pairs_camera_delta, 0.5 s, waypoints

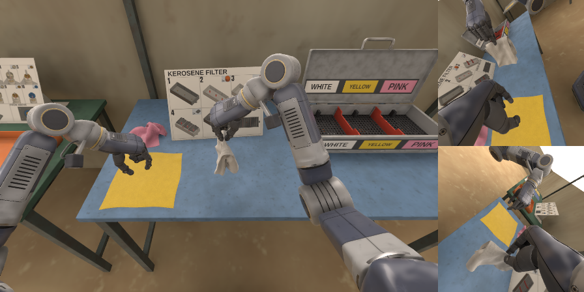R 14 -25 566, -1 54 84, -100 4 -4, 0, tips 15 38 125, 17 52 126, 7 45 63, -10 43 56, -22 42 51. L -235 67 571, 0 70 71, -90 30 -30, 17, tips 15 -24 124, 15 -70 126, 6 -44 74, -10 -40 66, -22 -39 59. Base. Head 0 45. Camera 616, 0 -70 -71

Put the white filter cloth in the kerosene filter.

R: position x=-1 y=+0 z=+0 thumb thumb_x=+3 thumb_y=+29 thumb_z=-13 index index_x=+6 index_y=-29 index_z=-14 middle middle_x=+0 middle_y=+0 middle_z=+0 ring ring_x=+0 ring_y=+0 ring_z=+0 little little_x=+0 little_y=+0 little_z=+1 | L: position x=-1 y=+0 z=+0 grip=-1 thumb thumb_x=+0 thumb_y=+0 thumb_z=+0 index index_x=+0 index_y=+0 index_z=+0 middle middle_x=+0 middle_y=+0 middle_z=+0 ring ring_x=+0 ring_y=+0 ring_z=+0 little little_x=+0 little_y=+0 little_z=+0 | base forward=+10 left=-25 turn_left=+0.1
